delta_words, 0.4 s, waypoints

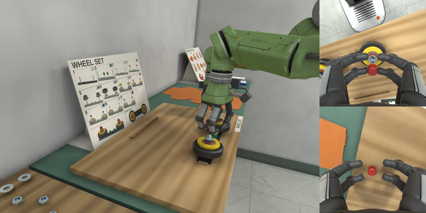R 248 347 992, 0 100 0, -6 0 -100, 42, tips 18 -29 131, 18 29 131, -18 29 131, -18 -29 130. L 174 275 593, 0 100 0, -69 0 -72, 18, tips 18 17 131, 18 -17 131, -18 -18 130, -18 18 130. Base. Camera 387, 1 33 94, 100 -4 0

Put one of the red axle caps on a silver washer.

R right 0 open 1t500500500i500500500m500500500r500500500 L right 2 down 9 near 2 open 1t500500500i500500500m500506498r500494498 B500500500
